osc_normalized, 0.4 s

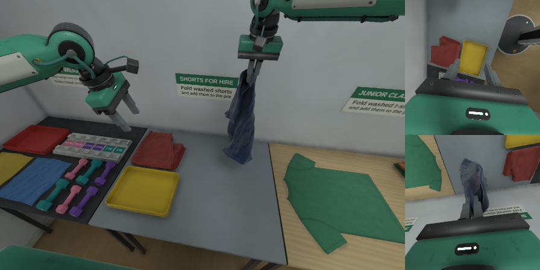R 675 -67 1408, 15 0 -99, -1 100 0, 6. L 490 281 1343, 16 -20 -97, -99 -5 -15, 60. Base. Head 9 43. Camera 138 14 1643, 72 11 -69, 15 -99 0

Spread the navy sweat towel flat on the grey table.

[0.000, 0.000, 0.000, 0.000, 0.000, 0.000, 0.89, 0.000, 0.000, 0.000, 0.000, 0.000, 0.000, -0.09, 0.000, 0.000, 0.000, 0.000, 0.000]
